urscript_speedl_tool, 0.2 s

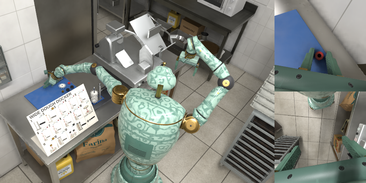R 417 1039 1256, 0 100 0, -91 0 41, 110. L -568 1474 1465, -67 74 -5, -7 1 100, 31. Base. Camera 1498, 8 71 70, 99 -11 0

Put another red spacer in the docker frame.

speedl(in_tool([0.000, 0.000, 0.000, 0.00, 0.00, 0.00]), a=5) # right
rq_move(0) # right
speedl(in_tool([-0.001, -0.005, -0.004, -0.03, -0.01, -0.03]), a=5) # left
rq_move(215) # left
set_base([0.000, 0.000, 0.00])
